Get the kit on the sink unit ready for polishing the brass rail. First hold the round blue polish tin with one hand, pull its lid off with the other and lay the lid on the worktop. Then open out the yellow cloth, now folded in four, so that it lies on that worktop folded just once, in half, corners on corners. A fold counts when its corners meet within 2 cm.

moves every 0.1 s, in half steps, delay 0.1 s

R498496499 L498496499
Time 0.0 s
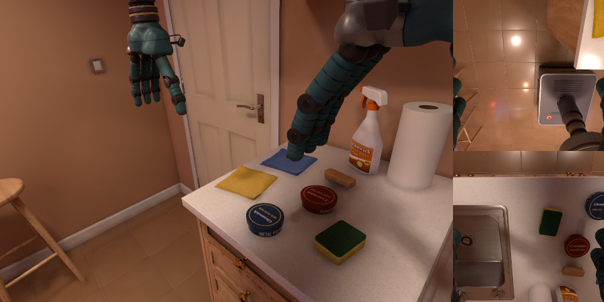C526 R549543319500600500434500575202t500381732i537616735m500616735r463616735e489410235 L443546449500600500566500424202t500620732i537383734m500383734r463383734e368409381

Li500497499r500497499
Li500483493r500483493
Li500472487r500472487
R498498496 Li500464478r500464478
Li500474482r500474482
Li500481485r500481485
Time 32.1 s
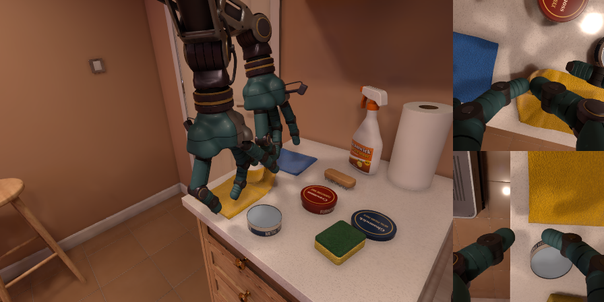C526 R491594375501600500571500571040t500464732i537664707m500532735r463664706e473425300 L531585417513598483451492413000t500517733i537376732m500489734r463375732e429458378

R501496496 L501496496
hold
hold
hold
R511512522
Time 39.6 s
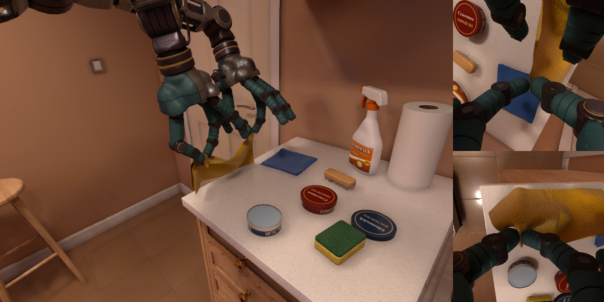C526 R477573408515598513573480565000t500472731i537624732m500500732r463624732e449417309 L515571441526591468425540553000t500516733i537376732m500489734r463375732e404466402

R482470519502500501500 L485488519508530488500
R485482511 L492492509505520493500
L496494502
hold
R501496496 L499496494502498501500
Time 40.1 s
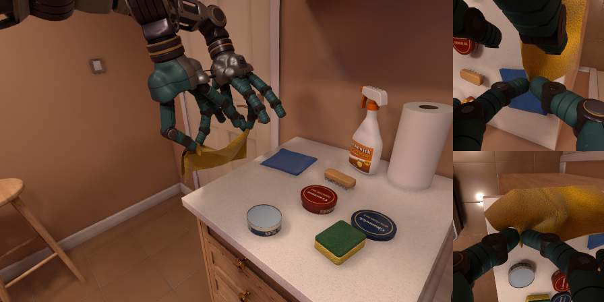C526 R473568412515598513574480564000t500472731i537624732m500500732r463624732e448417309 L512569445526591468441542569000t500516733i537376732m500490734r463375732e403467404

L499496494
hold
hold
hold
hold
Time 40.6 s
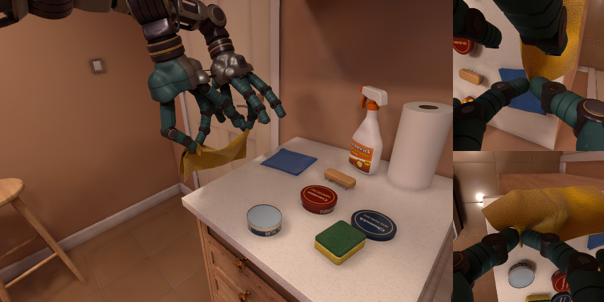C526 R473568412515598514574480564000t500472731i537624732m500500732r463624732e449417309 L512569445526591468440541569000t500516733i537376732m500490734r463375732e403467404

R501496496
hold
L499496494
hold
hold
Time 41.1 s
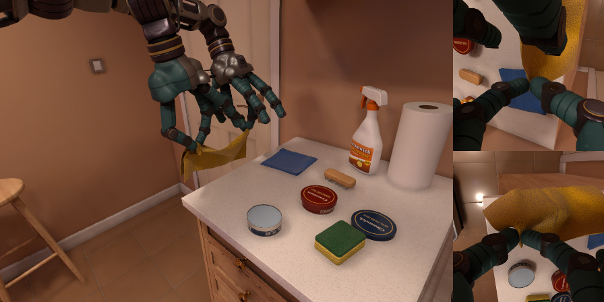C526 R473568412515598514574480564000t500472731i537624732m500500732r463624732e449417309 L512569445526591468440541569000t500516733i537376732m500490734r463375732e403467404

hold
R504504491 L504502491
R511514483498500499500 L510510482
R521532473497502498500 L520526470
R530544467496502499500 L528540463
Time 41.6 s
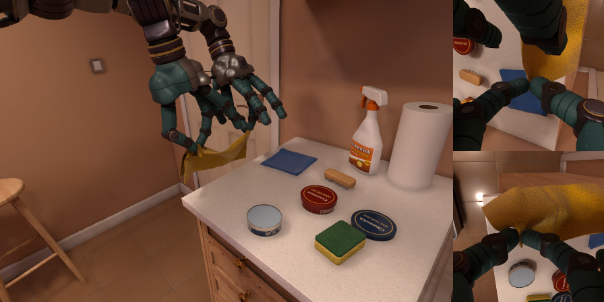C526 R474569411516598513574480565000t500472731i537624732m500500732r463624732e449417309 L513570444526591468440541569000t500516733i537376732m500490734r463375732e403467403

R532556461494500498500 L532552457
R535560459494500498500 L533558455
R533560459495500497500 L532558457
R534560458495500497500 L531558458
R531558458495500497500 L532556457
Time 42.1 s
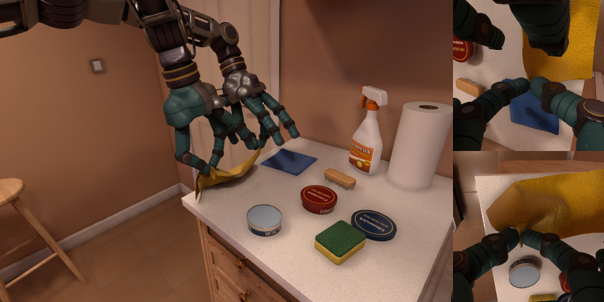C526 R483586401517598507574482565000t500472731i537624732m500500732r463624732e453424314 L522586433525591468440541569000t500516733i537376732m500490734r463375732e410475401

R535556456492502497500 L534556453
R535554456492502497500 L536554454
R535550459494500498500 L533550455
R530542460495500497500 L529538462
R525528466495500497500 L524528465
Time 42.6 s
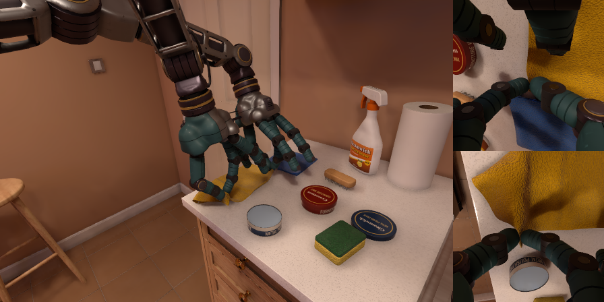C526 R493601391519598501574485566000t500472731i537624732m500500732r463624732e457432317 L531601423525591468440541569000t500516733i537376732m500490734r463375732e418483397

R516516477 L517514475
R510506485 L509508484
R506502492 Lm500521490
R502498497
R501496498498502499500
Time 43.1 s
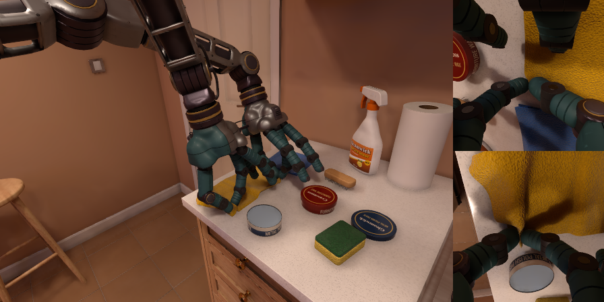C526 R496605386520598499574485566000t500472731i537624732m500500732r463624732e458433318 L534604419526591469440541569000t500515732i537376732m500489735r463375732e419484396

hold
hold
L499502494
hold
R498498496t500509497i500505498m500491495r500505498 Lt500490495i500495498m500516492r500495498
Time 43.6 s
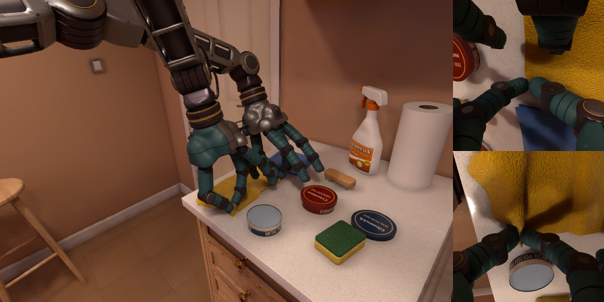C526 R496605386521598498574486566000t500472731i537624732m500500732r463624732e457433319 L534604419526591469440541569000t500515732i537376732m500489735r463375732e419484396

R496498495t500501499i500520490m500510500r500521489 Lt500504499i500479489m500499497r500479489
R496496492t500493501i500528483m500529503r500529482 L500502493t500518500i500475486m500482499r500469481
R495496489t500489501m500533503r500528482 L502502489t500523501i500473482m500477501r500473481
R493496488i500520485r500520485 L503500488t500525502i500478484m500480502r500481486
R492496487r500511491 L503502488t500524503i500486489r500489491
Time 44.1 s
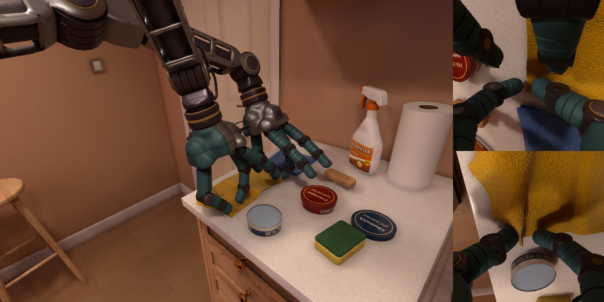C526 R495605385521598498574485566035t500466731i537652716m500529734r463658713e456432318 L535604417526591468440541569025t500524729i537346714m500470734r463344713e420484395

R493494488i500509493r500505495 L505502489t500523504m500497500
R498490489i500504497r500506495 L506500487t500521504
R501482491 L507492486t500520505i500497497
R502470494r500503497 L506482487
R501458496 L501466491499500497500t500514504
